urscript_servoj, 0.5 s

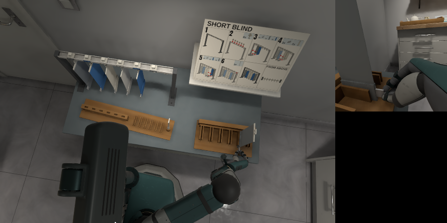R joints -43 63 112 -56 57, 467 424 39, 5 73 -68, 100 0 8, 0, tips 15 37 124, 21 51 125, 4 53 125. Torso joints 658. Base. Camera 89 212 1316, -5 27 -96, 98 22 1
servoj([-0.7428, 1.1063, 1.9529, -0.9717, 0.9966])
rq_move(255)
set_thumb([0.015, 0.037, 0.124])
set_index([0.021, 0.051, 0.125])
set_middle([0.004, 0.053, 0.125])
set_torso([0.658])
set_base([0.000, 0.000, 0.0000])

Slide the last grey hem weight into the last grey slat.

servoj([-0.7234, 1.1018, 1.9819, -0.9962, 0.9955])
set_thumb([0.016, 0.049, 0.121])
set_index([0.020, 0.047, 0.123])
set_middle([0.004, 0.051, 0.124])
